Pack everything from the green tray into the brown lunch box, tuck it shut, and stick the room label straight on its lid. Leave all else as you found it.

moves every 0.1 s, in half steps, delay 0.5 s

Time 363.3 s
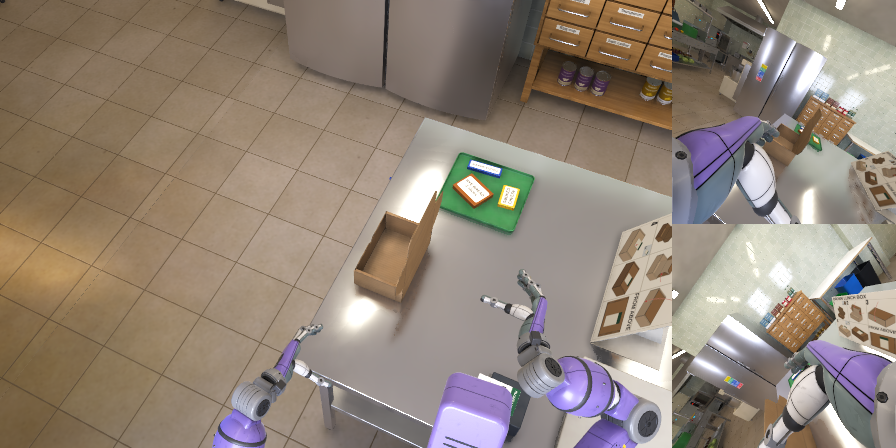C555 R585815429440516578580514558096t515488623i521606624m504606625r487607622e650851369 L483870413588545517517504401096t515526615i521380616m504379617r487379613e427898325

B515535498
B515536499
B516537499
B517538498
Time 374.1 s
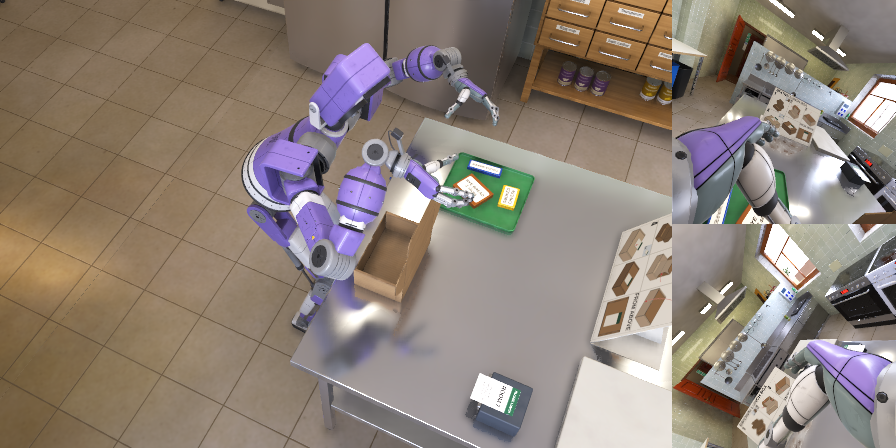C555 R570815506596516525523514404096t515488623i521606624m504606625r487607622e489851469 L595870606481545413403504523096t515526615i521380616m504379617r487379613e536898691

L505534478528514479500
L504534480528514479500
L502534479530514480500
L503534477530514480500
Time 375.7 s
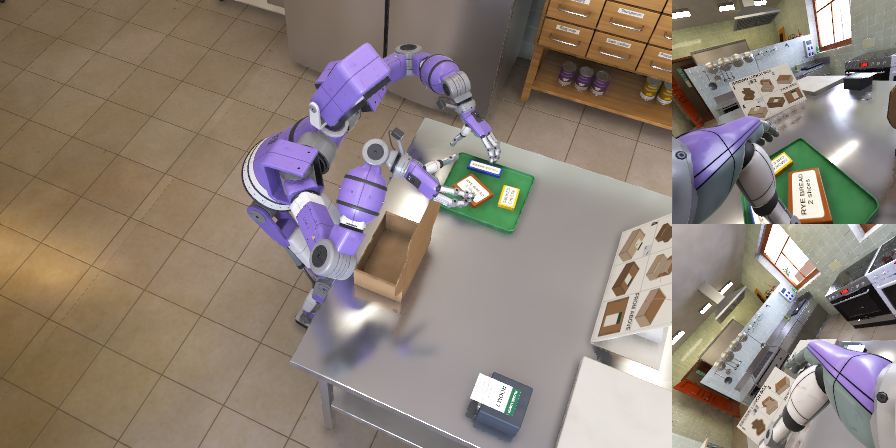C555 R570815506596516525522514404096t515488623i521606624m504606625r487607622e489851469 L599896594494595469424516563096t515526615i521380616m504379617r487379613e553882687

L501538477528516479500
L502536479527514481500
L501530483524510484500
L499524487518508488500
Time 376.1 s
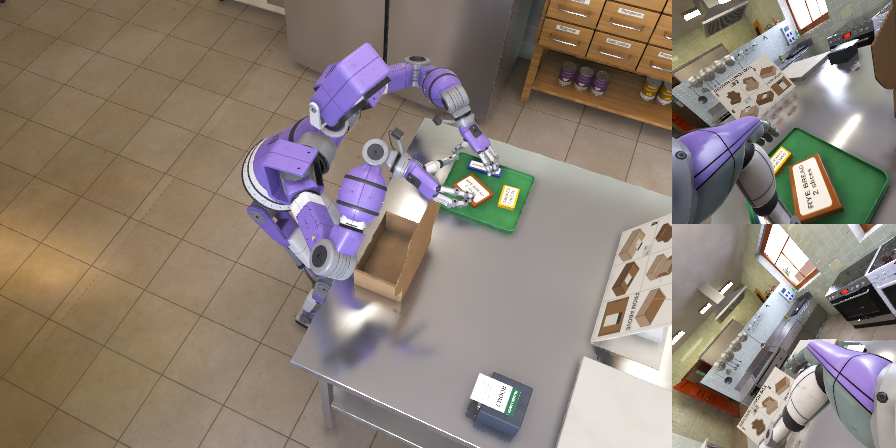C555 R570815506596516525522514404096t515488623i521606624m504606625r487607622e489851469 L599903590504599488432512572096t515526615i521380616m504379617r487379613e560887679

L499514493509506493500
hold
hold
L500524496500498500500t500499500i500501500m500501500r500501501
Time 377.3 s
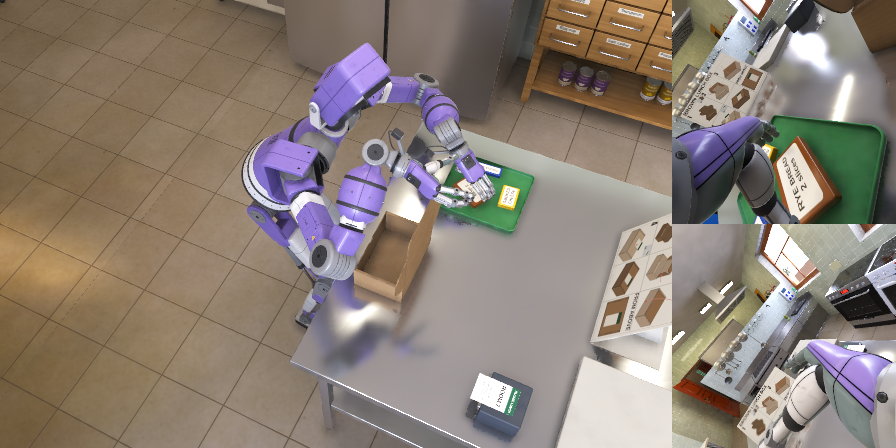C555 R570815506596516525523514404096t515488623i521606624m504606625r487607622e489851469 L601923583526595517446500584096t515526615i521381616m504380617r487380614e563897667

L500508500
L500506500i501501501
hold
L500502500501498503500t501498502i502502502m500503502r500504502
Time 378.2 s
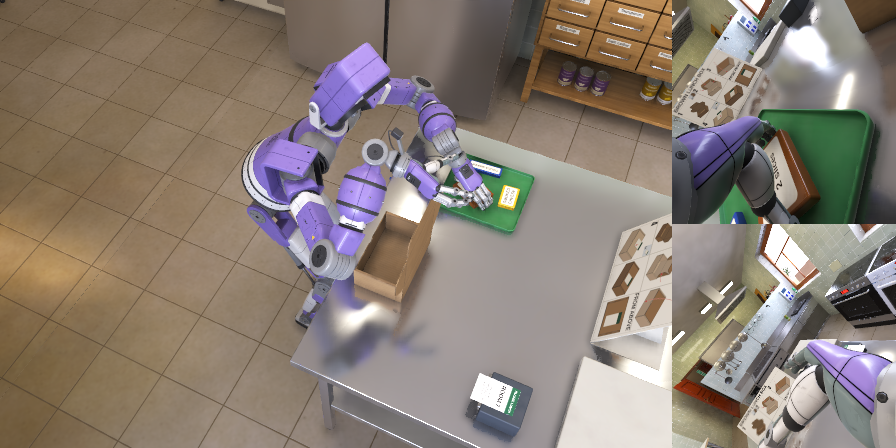C555 R570815506596516525523514404096t515488623i521606624m504606625r487607622e489851469 L601933583527595516446501584096t514526615i520380615m504380617r487380614e560900668

Lt500498502i500504503m500505503r500505503
Lt500497502i500499499m500505502r500505501
Lt500496502m500505501r500506501
Lt500495503m500505501r500505500
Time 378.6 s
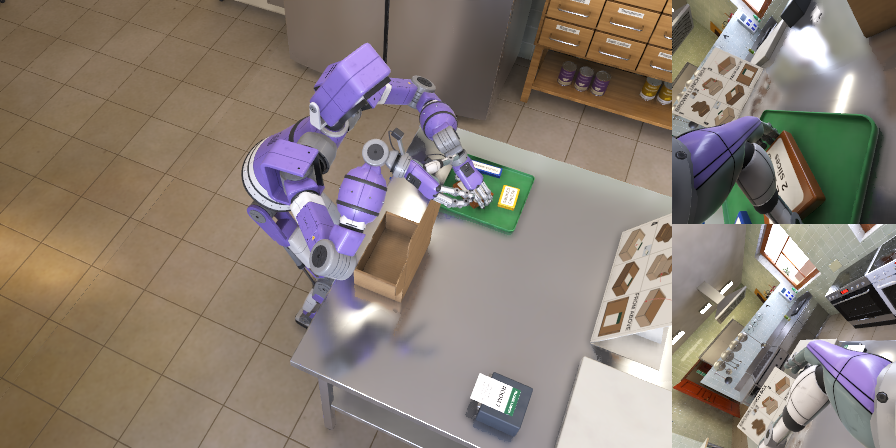C555 R570815506596516525523514404096t515488623i521606624m504606625r487607622e489851469 L601931583526595517445500584096t515521617i521385619m504385621r488386618e561900667

Lt500498500i500501500m500499500r500501500
Lt500492502i500504502m500501500r500501500
Lt500486503i500508503m500503500r500503501
Lt500484504i500509503m500505501r500504501
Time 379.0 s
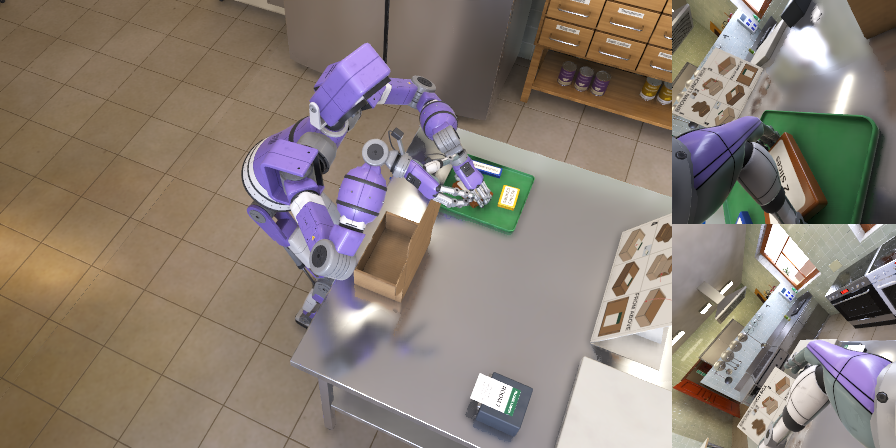C555 R570815506596516525523514404096t515488623i521606624m504606625r487607622e489851469 L601930583525595517445500584096t515519620i521390622m504393625r488394622e561900667

Lm500506501r500505501
Lt499487503
hold
hold
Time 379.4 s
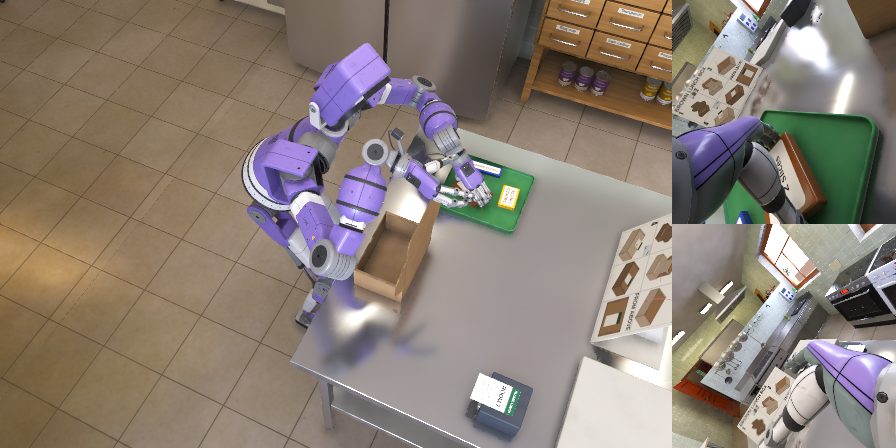C555 R570815506596516525523514404096t515488623i521606624m504606625r487607622e489851469 L601930583525595517445500584096t515518620i521390621m504394625r487395621e561900667

L500498500r501506501
L502490501
L502476501
L500456500
L500442500e519474497
L500442500
L500450500t497488502i500507502
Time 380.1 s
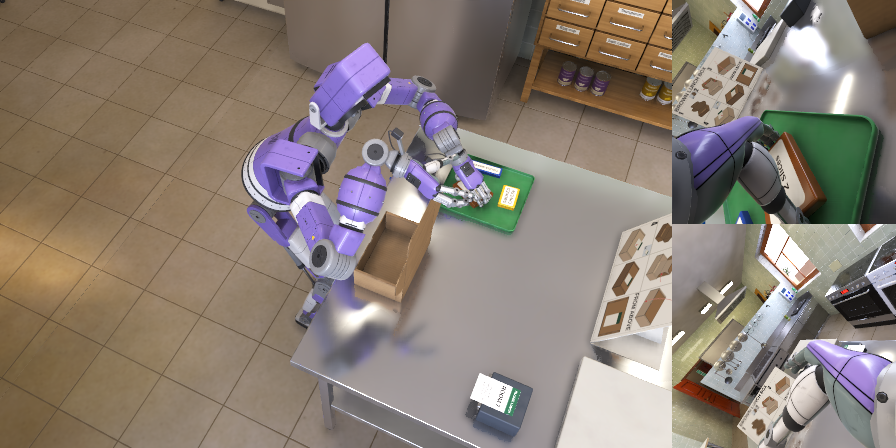C555 R570815506596516525523514404096t515488623i521606624m504606625r487607622e489851469 L601930583525595517445499584096t516514622i521392622m504394625r487395621e562899667

L500470500
hold
hold
L500500500
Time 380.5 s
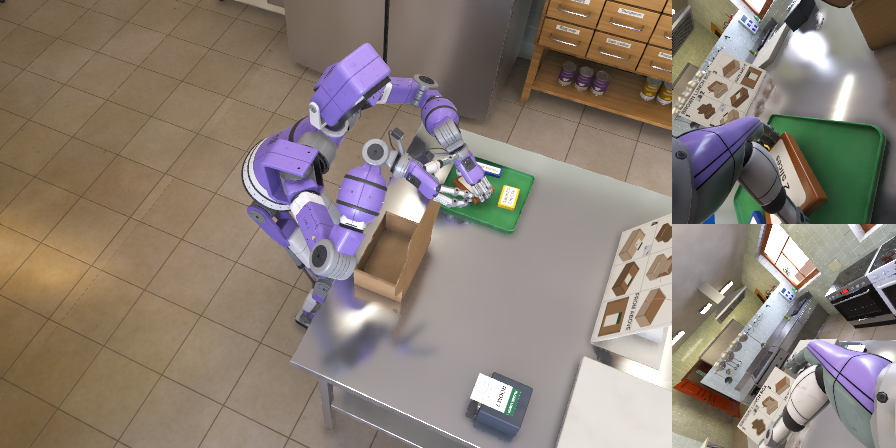C555 R570815506596516525523514404096t515488623i521606624m504606625r487607622e489851469 L601922583525595517445500584096t516514622i521392622m504394625r487395621e564896666

L497494501498502499500
L490472502496512500500
L481448505491522501500
L472426505488528504500
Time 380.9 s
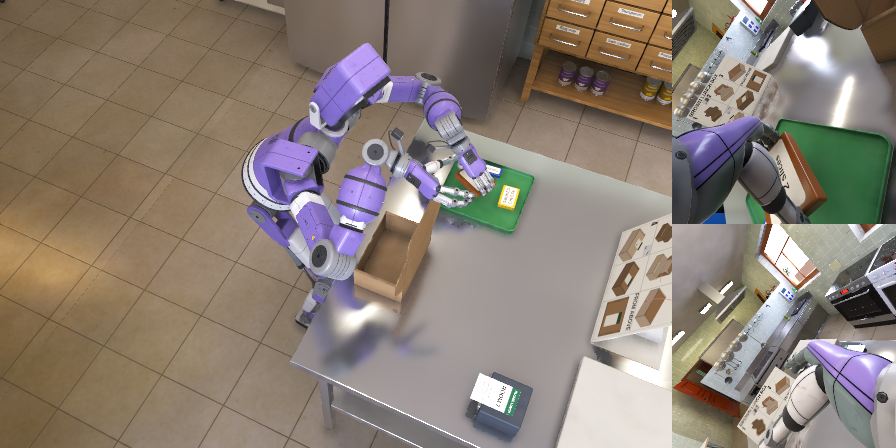C555 R570815506596516525523514404096t515488623i521606624m504606625r487607622e489851469 L601916583525595517445500584096t516513622i521392622m504394625r487395621e566894665

L467416506485532505500t496489502m501507501r500507502
L465414505485534505500
L464416502485536505500
L462416502485536505500
L460420498487536505500r501506501
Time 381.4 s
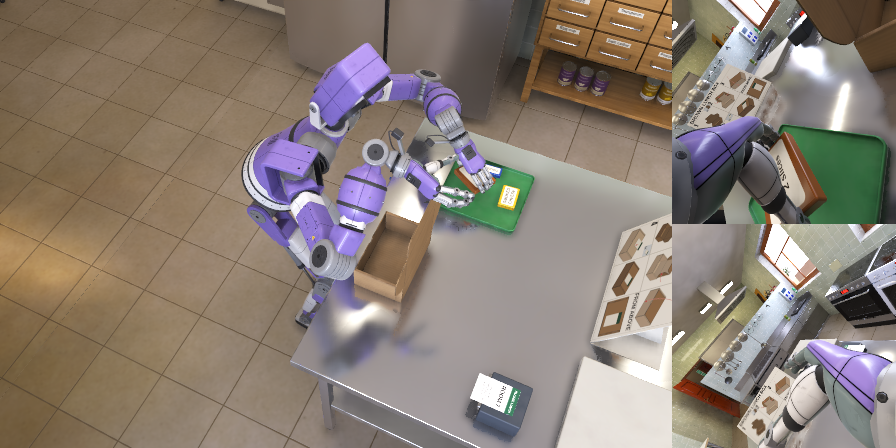C555 R570815506596516525523514404096t515488623i521606624m504606625r487607622e489851469 L599910583527596512452503588096t516513622i521392622m504394625r488395621e566891668

L457424493486536507500
L454428490486536507500
L450432485489538506500
L444438479491538507500
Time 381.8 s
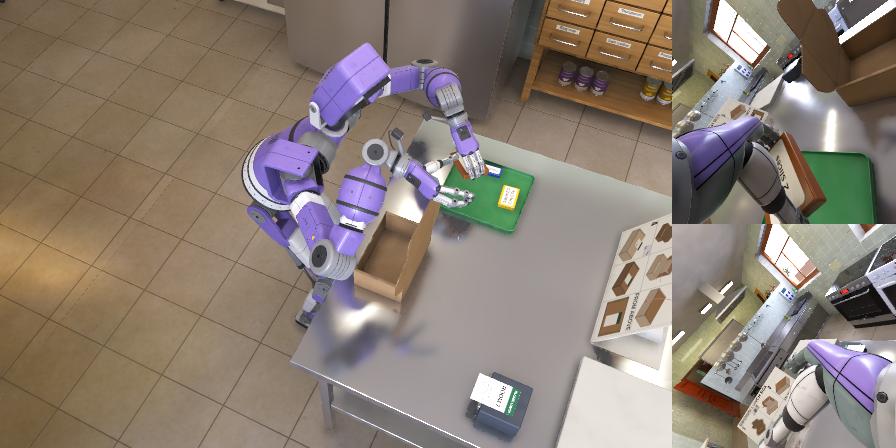C555 R570815506596516525523514404096t515488623i521606624m504606625r487607622e489851469 L592893583525597495475511596096t515514622i521392622m504394625r487395621e565884674

L438448467494536508500
L431458458497536507500
L421478445500536506500t498489502i500506502m500507501
L416498437501532507500
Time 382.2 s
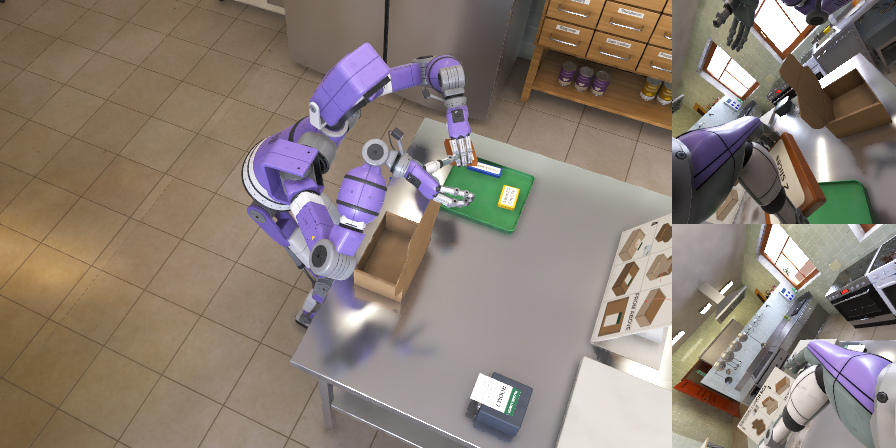C555 R570815506596516525523514404096t515488623i521606624m504606625r487607622e489851469 L582877582518596480500521598096t515514622i521392622m504394625r488395621e567880673

L415514428505528504500
L421526424508522501500
L430538419508516497500
L437544417507512494500
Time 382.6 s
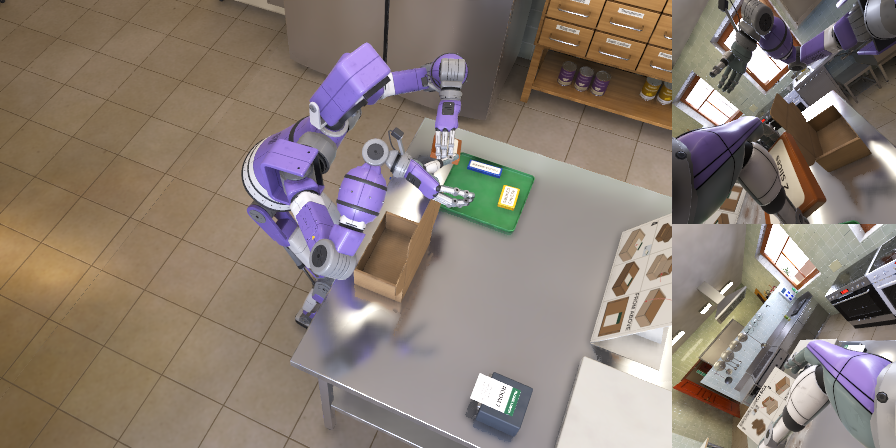C555 R570815506596516525523514404096t515488623i521606624m504606625r487607622e489851469 L569865575507596472525526593096t515514621i521392622m504394625r488395621e574878662

L445552414505508489500t499490502
L452556413504504484500
L461560412503502482500
L466566410504498480500
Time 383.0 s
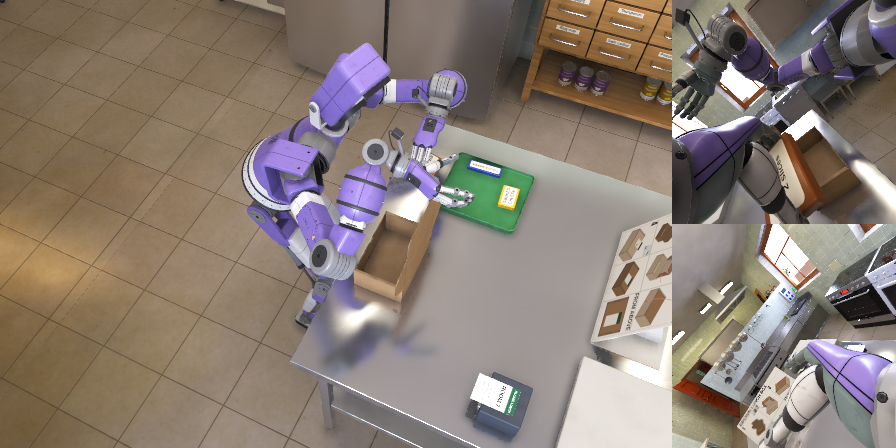C555 R570815506596516525522514404096t515488623i521606624m504606625r487607622e489851469 L551868560498597475543523587096t515514622i521392622m504394625r488395621e580877643

L474568413503494477500
L477570415501494477500
L483560426500494478500
L490544446501494483500
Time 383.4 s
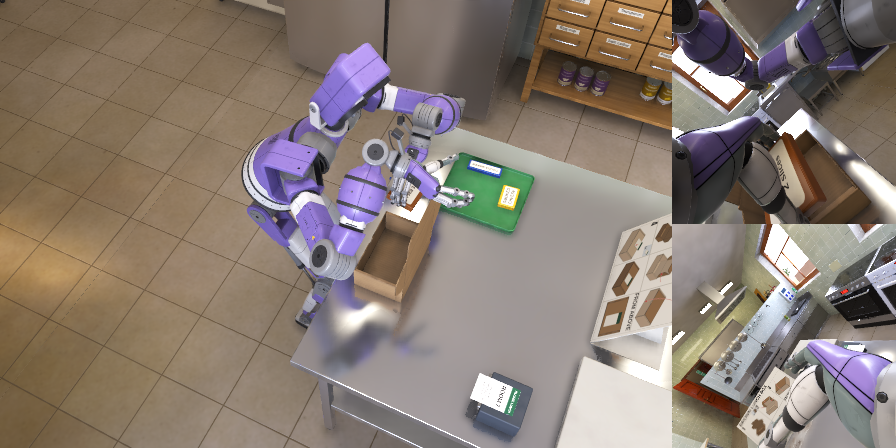C555 R570815506596516525522514404096t515488623i521606624m504606625r487607622e489851469 L541877545502598480550516585096t515514622i521392622m504394625r488395621e580878623

L495524470
L500508489
L503502499498500499500
L502500501
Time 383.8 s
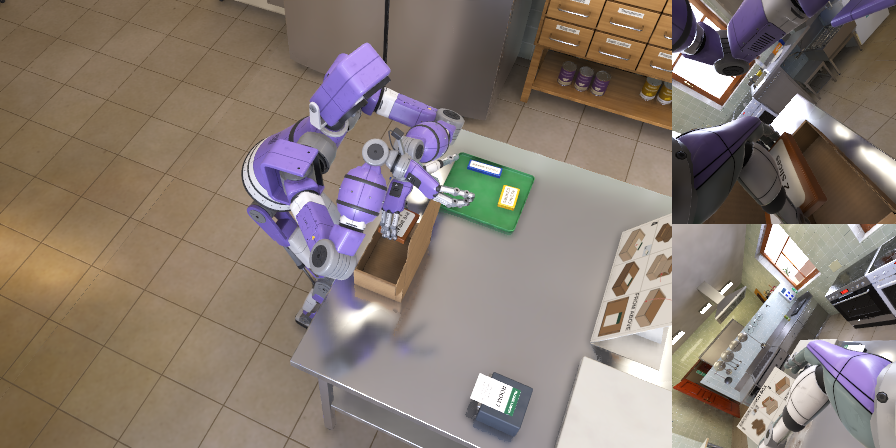C555 R570815506596516525522514404096t515488623i521606624m504606625r487607622e489851469 L534893524519597484550504587096t516514622i521392622m504394625r488395621e576879606

L500504500
L500534500
L502568501500498500500
L502592501
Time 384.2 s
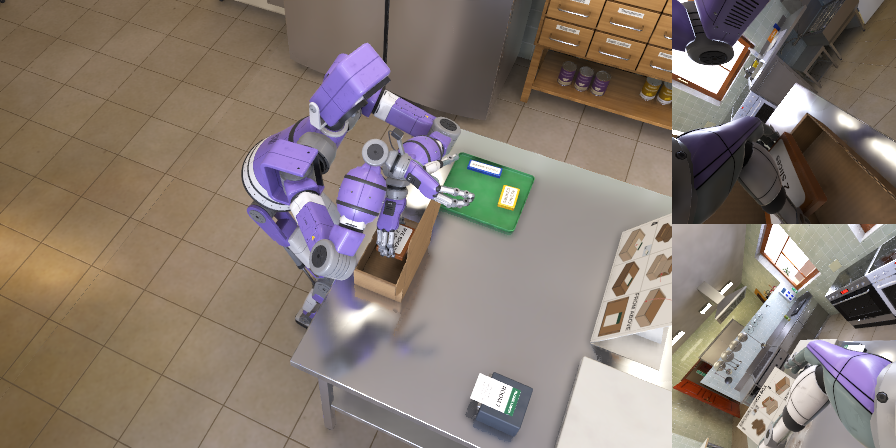C555 R570815506596516525523514404096t515488623i521606624m504606625r487607622e489851469 L533898517527595486548499588096t516514622i521392622m504394625r488395621e573880599

L500604500
L500598500e487550525
L500582500t497491502r500507502e489538521
L502558501e491528516
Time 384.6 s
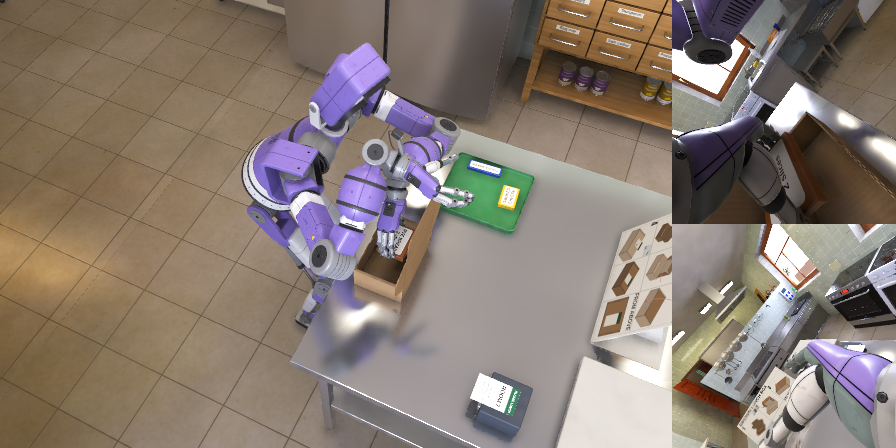C555 R570815506596516525523514404096t515488623i521606624m504606625r487607622e489851469 L533900516527595485548500588096t516514622i521392622m504394625r488395621e573882600

L500536500e494520510
L500518500e496510505
Li500505502r500505501e499502502
hold
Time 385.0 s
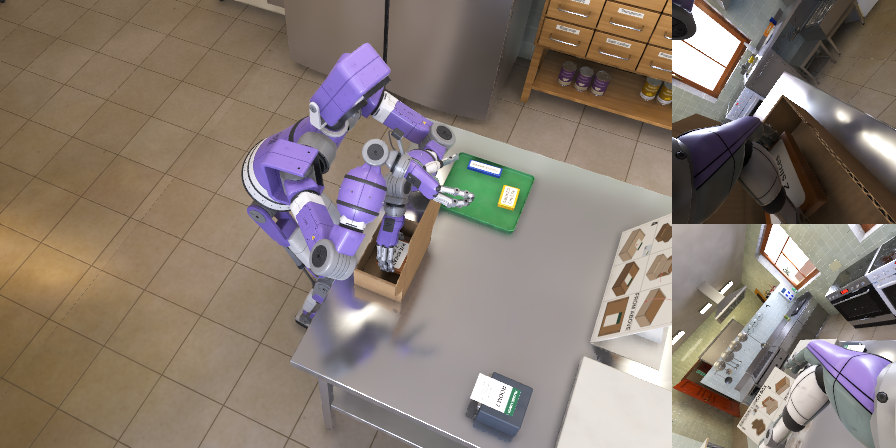C555 R570815506596516525523514404096t515488623i521606624m504606625r487607622e489851469 L533922516527595486547500588096t516514622i521392622m504394625r488395621e571893605

hold
Lt499495501i500503501m500503501r500503501
Lt500501500i500501500m500501500r500501500
Lt500501499i500500499m500499500r500499500
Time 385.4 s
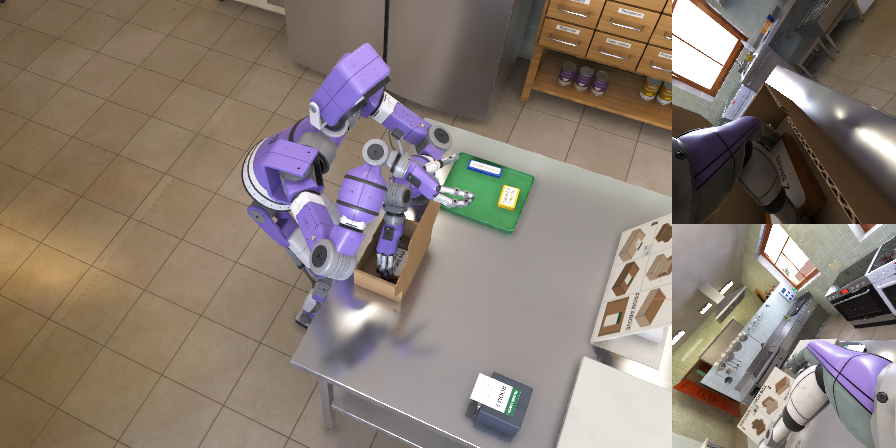C555 R570815506596516525523514404096t515488623i521606624m504606625r487607622e489851469 L533931516528595486547500588096t515515621i521393622m504395625r487395622e569898607

Lt500502499i500499499m500498499r500498500
Lt500501499i500497499r500498500
Lt500502498i500497498m500497498r500497499
Lt500504497i500495497m500492495r500492495
Lt500503498i500497498m500493496r500492495
hold
Lt501501500i500499500
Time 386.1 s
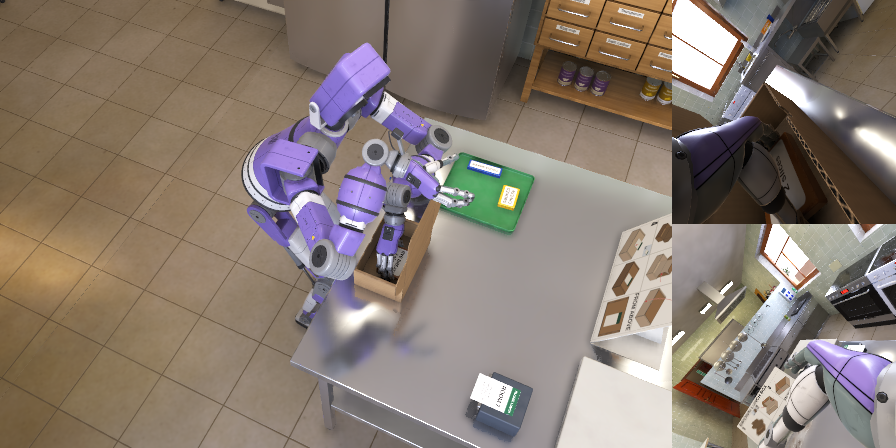C555 R570815506596516525523514404096t515488623i521606624m504606625r487607622e489851469 L533931517528595486547500588096t516517620i521391621m504392625r487393621e569898607

L500484500
L500454500500498500500t499500500
L501422498
L501402498
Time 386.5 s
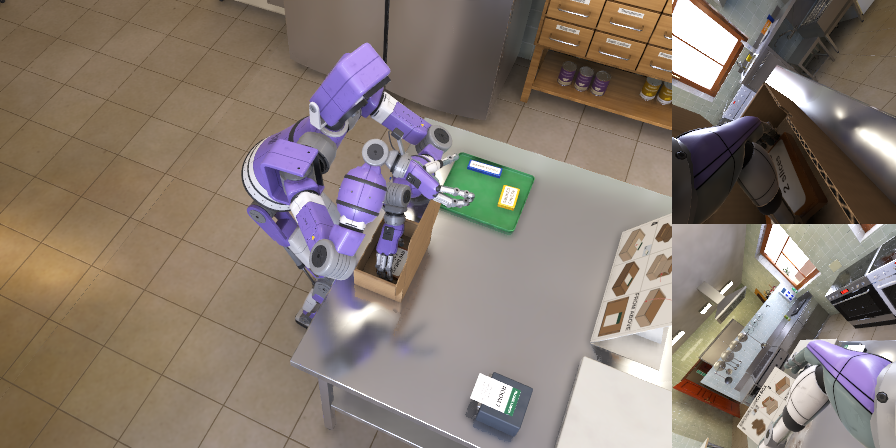C555 R570815506596516525523514404096t515488623i521606624m504606625r487607622e489851469 L533931517528595485547500588096t516521618i521386619m504386621r487386618e569898607

L501390503499500502500
L501390507
L506398526498502504500
L515412556496506509500
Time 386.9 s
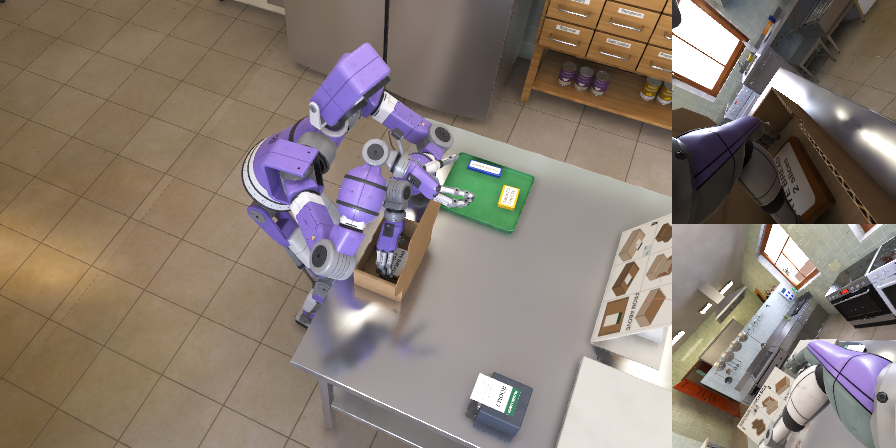C555 R570815506596516525523514404096t515488623i521606624m504606625r487607622e489851469 L533924517528595486547500589096t516521618i521385619m504385620r487384616e570896606

L523428579495510513500e533476572
L527434590496512516500
L530438595496512516500
L532442594496510516500
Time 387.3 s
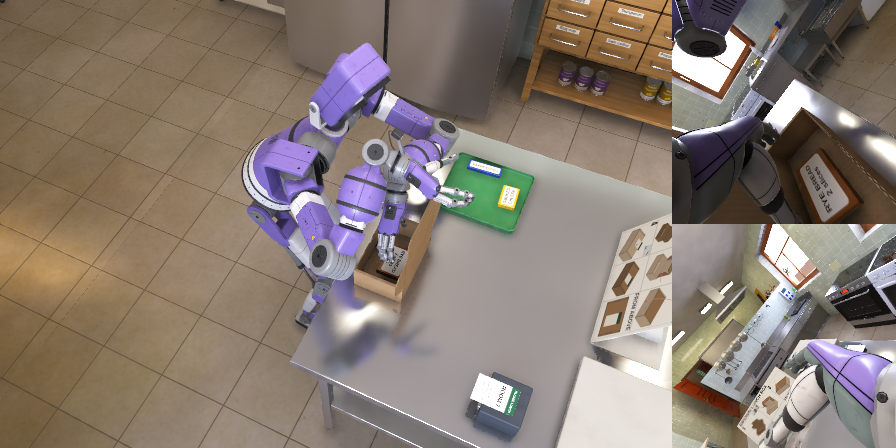C555 R570815506596516525523514404096t515488623i521606624m504606625r487607622e489851469 L533905517527595485546501589096t515521618i521385619m504385620r487384616e573884601

L540450591496510514500
L551456591497510512500
L564468590499508508500
L575480586500506504500
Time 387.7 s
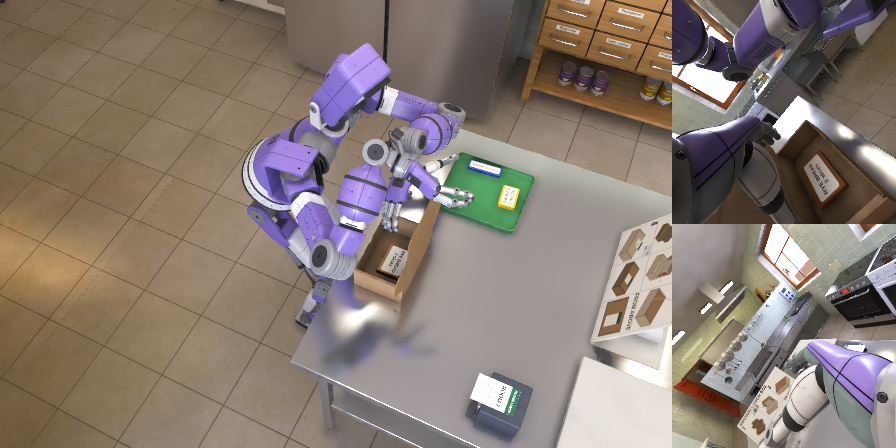C555 R570815506596516525523514404096t515488623i521606624m504606625r487607622e489851469 L537886534516596479553509584096t515521618i521385619m504385620r487384616e579878614

L583494576501506503500
L591506568502504501500
L596516560503502497500
L599524553504500495500
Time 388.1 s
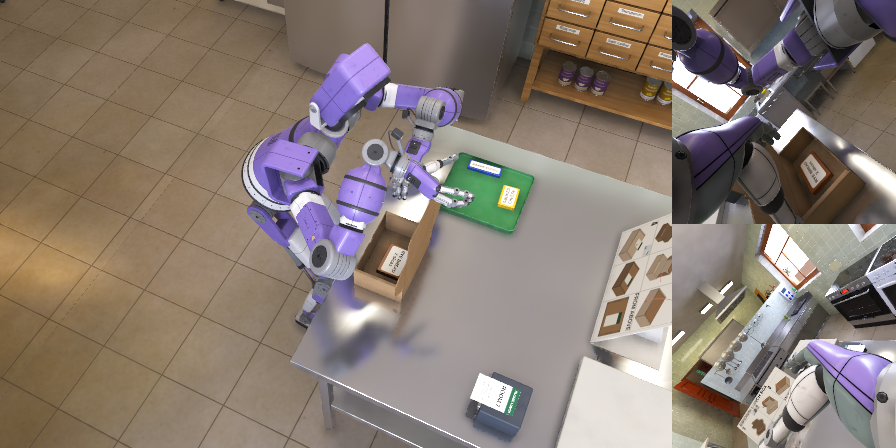C555 R570815506596516525523514404096t515488623i521606624m504606625r487607622e489851469 L546875553507597475558517580096t515521618i521385619m504385620r487384616e581878634

L601534544505498493500
L601542538504496491500
L601548529504494491500
L599554522506492492500
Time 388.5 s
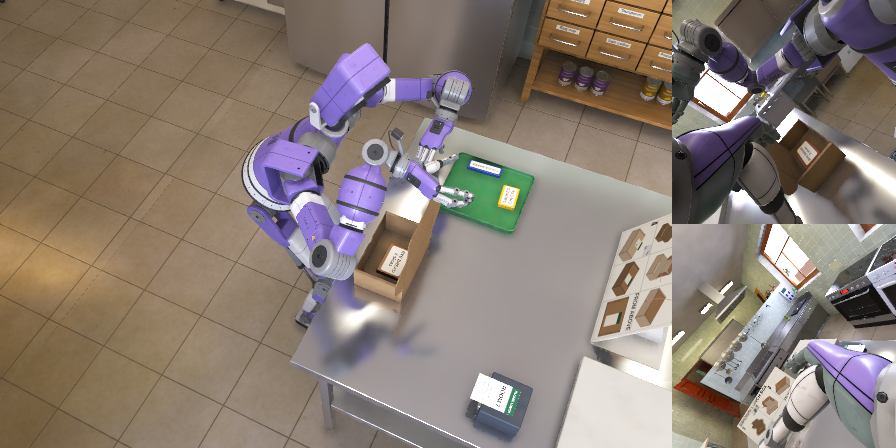C555 R570815506596516525523514404096t515488623i521606624m504606625r487607622e489851469 L563874569505596474560518578096t515521618i521385619m504385620r487384616e577880651

L596560514506490492500
L595566507504488491500
L591570499505486489500
L587574493505484489500
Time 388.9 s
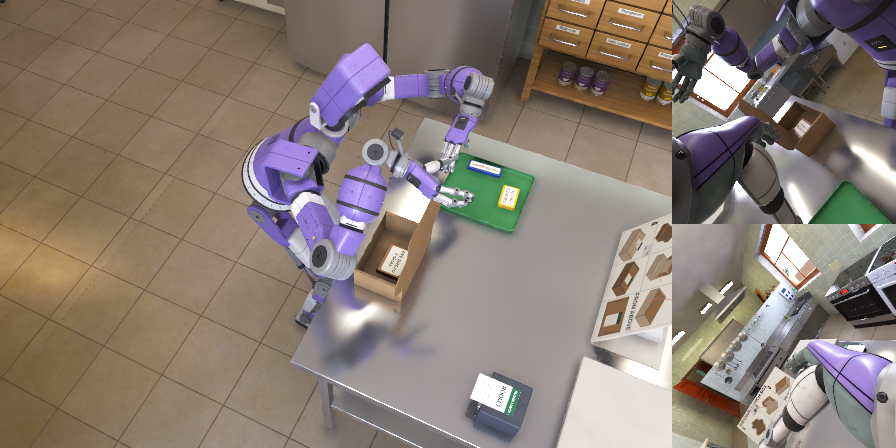C555 R570815506596516525523514404096t515488623i521606624m504606625r487607622e489851469 L584881578509597476560514579096t515521618i521385619m504385620r487384616e574882659

L587576489505482489500
L585578484504482491500
L574572483504484491500
L558562485504486491500e503508477
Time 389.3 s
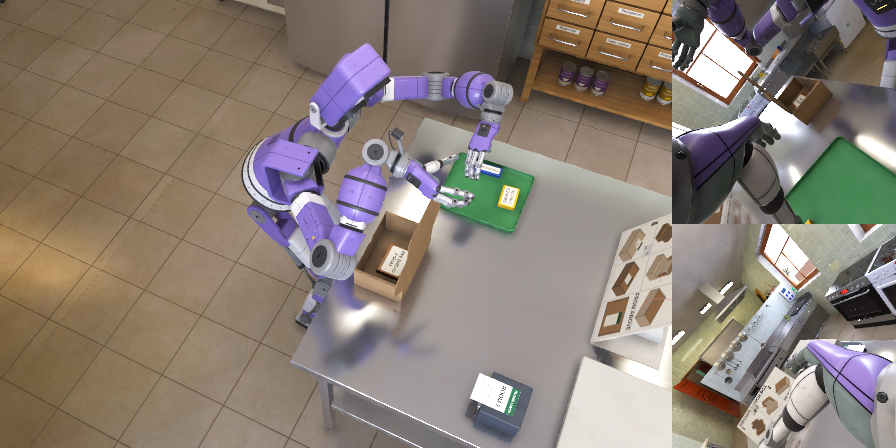C555 R570815506596516525523514404096t515488623i521606624m504606625r487607622e489851469 L604893581516597480555508583096t515521618i521385619m504385620r487384616e574884658

L539540490501490492500
L519520495
L504508500501498498500
L500502500
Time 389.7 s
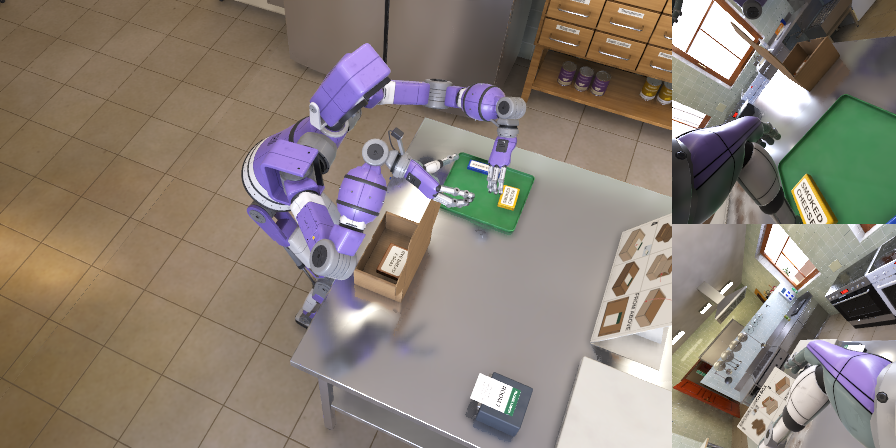C555 R570815506596516525522514404096t515488623i521606624m504606625r487607622e490851469 L622909579524596485546503589096t515521618i521385619m504385620r487384616e575887653

hold
L500504500t500496503i500504503m500505503r500505503
L503512499500498500500
L504520500i500506503m500505503
